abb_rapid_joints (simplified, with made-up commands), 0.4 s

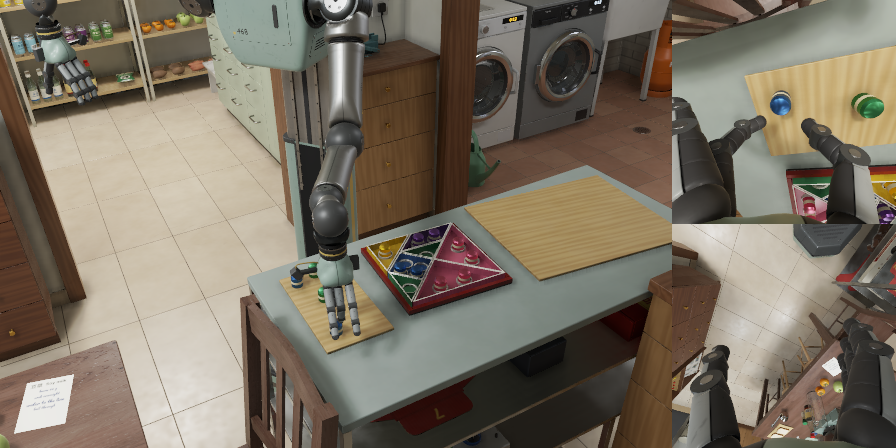R joints -28 135 26 108 -66 33 46, 491 -378 1252, 0 0 -100, 0 100 0, 126, tips 0 -75 145, 23 74 147, 0 74 147, -23 74 147. L joints 25 11 18 68 16 -93 3, 579 462 893, 2 3 -100, -77 -64 -4, 40, tips 0 30 145, 23 -101 131, 0 -28 147, -23 -102 129. Torso joints 907. Base. Camera 1507 1041 1817, -72 -44 -54, -49 87 -6
T_ROB_R: MoveAbsJ [-28.3,134.5,25.8,108.1,-66.2,32.5,46.3], v10, fine, tool0;
T_ROB_R: g_MoveTo 126.1;
T_ROB_R: Set_thumb [0.0,-75.3,145.1];
T_ROB_R: Set_index [23.0,73.7,146.7];
T_ROB_R: Set_middle [0.0,73.7,146.7];
T_ROB_R: Set_ring [-23.0,73.7,146.7];
T_ROB_L: MoveAbsJ [25.3,10.8,17.6,67.7,15.9,-92.9,3.2], v10, fine, tool0;
T_ROB_L: g_MoveTo 40.4;
T_ROB_L: Set_thumb [0.0,29.7,145.3];
T_ROB_L: Set_index [23.0,-101.1,130.6];
T_ROB_L: Set_middle [0.0,-28.4,147.0];
T_ROB_L: Set_ring [-23.0,-102.3,129.1];
Set_torso [906.7];
Set_base [0.0,0.0,0.0];

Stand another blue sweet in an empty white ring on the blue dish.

T_ROB_R: MoveAbsJ [-28.3,134.5,25.8,108.2,-66.2,32.6,46.3], v10, fine, tool0;
T_ROB_R: Set_index [23.0,73.6,146.8];
T_ROB_R: Set_middle [0.0,73.6,146.8];
T_ROB_R: Set_ring [-23.0,73.6,146.8];
T_ROB_L: MoveAbsJ [27.1,10.6,17.5,64.3,15.6,-90.6,3.5], v40, fine, tool0;
T_ROB_L: g_MoveTo 41.0;
T_ROB_L: Set_thumb [0.0,29.9,145.2];
T_ROB_L: Set_index [23.0,-103.2,128.5];
T_ROB_L: Set_middle [0.0,-28.5,147.0];
T_ROB_L: Set_ring [-23.0,-102.5,128.9];
Set_base [0.2,-0.2,0.0];
